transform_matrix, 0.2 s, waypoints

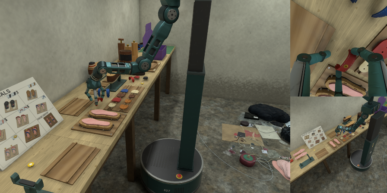R 519 220 846, 0 0 -100, -100 1 0, 67, tips 0 -33 150, 40 23 152, -40 23 152. Base. Camera -80 1336 1465, 20 -88 -44, -97 -22 0
matrix: -0.010 -1.000 -0.001 0.519 -1.000 0.010 0.001 0.220 -0.001 0.001 -1.000 0.846; gripper: 0.067; thumb: 0.000 -0.033 0.150; index: 0.040 0.023 0.152; middle: -0.040 0.023 0.152
base: 0.000 0.000 0.000

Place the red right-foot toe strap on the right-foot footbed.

matrix: -0.044 -0.999 -0.001 0.504 -0.999 0.044 0.001 0.254 -0.001 0.001 -1.000 0.874; gripper: 0.052; thumb: 0.000 -0.032 0.150; index: 0.023 0.014 0.149; middle: -0.023 0.013 0.149
